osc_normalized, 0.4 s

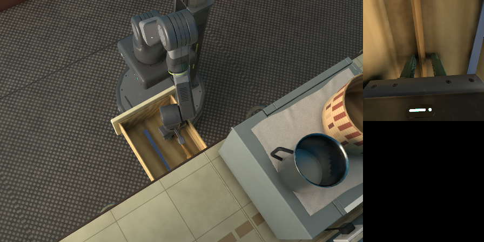R 170 395 15, -7 9 -99, 100 1 -7, 33. Camera 442 741 1385, -23 -26 -94, -84 54 5

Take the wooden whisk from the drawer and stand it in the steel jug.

[0.000, 0.000, 0.000, 0.000, 0.000, 0.000, 1.00]
